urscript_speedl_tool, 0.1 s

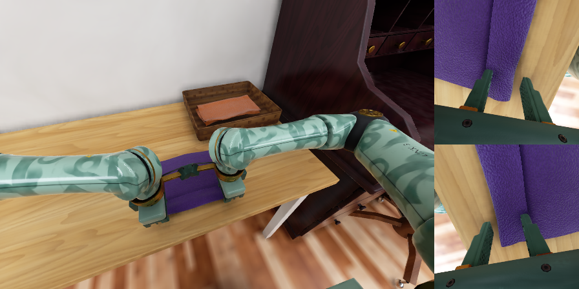R 22 430 224, -4 100 7, -31 -8 95, 40. L -146 430 169, -2 100 8, 30 9 -95, 40. Base. Head -14 46. Camera 1239, 0 72 70, 100 0 0

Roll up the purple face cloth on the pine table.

speedl(in_tool([0.000, -0.003, 0.027, -0.04, 0.04, 0.00]), a=5) # right
rq_move(163) # right
speedl(in_tool([0.003, 0.004, 0.028, 0.02, 0.02, 0.00]), a=5) # left
rq_move(163) # left
set_base([0.000, 0.000, 0.00])
set_head([0.00, 0.00])
